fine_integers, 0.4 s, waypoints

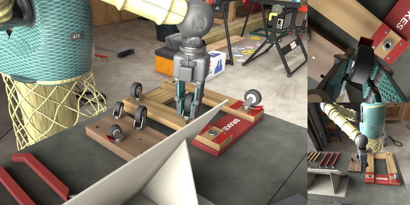R 823 -81 132, -1 0 -100, 95 32 -1, 24. Base. Camera 1219 -650 509, -60 65 -47, 74 68 0
82282,-8139,13195,-18212,-25507,97,2439,0,0,0

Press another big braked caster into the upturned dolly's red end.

87160,-2434,13826,-18245,-25543,26,0,-9,0,-3
